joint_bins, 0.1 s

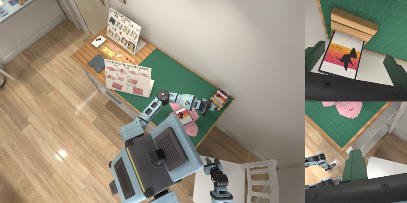R joints 104 56 -58 124 -79 69 -12, 450 -127 1000, 14 65 -74, 98 -21 1, 0. L joints 117 33 -83 80 -131 78 -104, 727 247 941, 61 22 -76, -42 90 -8, 110. Torso joints 361. Base. Camera 113 -145 2399, 12 39 -91, 91 -42 -6

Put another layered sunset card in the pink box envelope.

128 128 128 128 128 128 128 0 128 126 124 125 119 121 124 255 128 128 128 128
